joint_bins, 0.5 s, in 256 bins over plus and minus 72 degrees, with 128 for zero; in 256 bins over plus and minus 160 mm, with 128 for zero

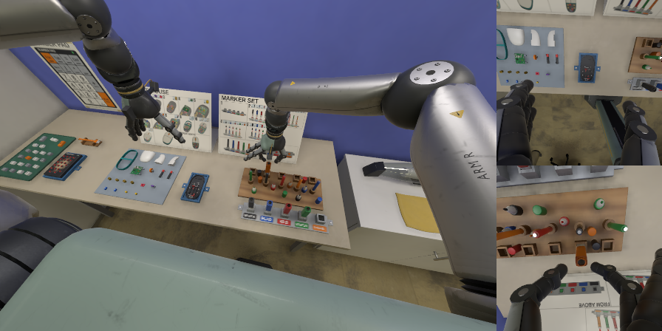R joints 101 -1 -120 73 -65 19 73, 573 16 141, -1 -1 -100, -4 100 -1, 34, tips 0 -27 145, 23 103 129, 0 25 146, -23 102 130. L joints 147 60 -138 116 -83 24 -134, 447 379 329, 0 0 -100, 0 -100 0, 126, tips 0 76 145, 23 -74 147, 0 -74 147, -23 -74 147. Torso joints 806. Base. Camera 127 19 703, 57 12 -81, 21 -98 0

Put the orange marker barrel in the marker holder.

126 126 127 124 129 129 127 69 128 128 128 128 128 128 128 128 128 128 128 128 128 128 128 128 128 128 128 255 128 128 128 128 128 128 128 128 128 128 128 128 129 128 128 128
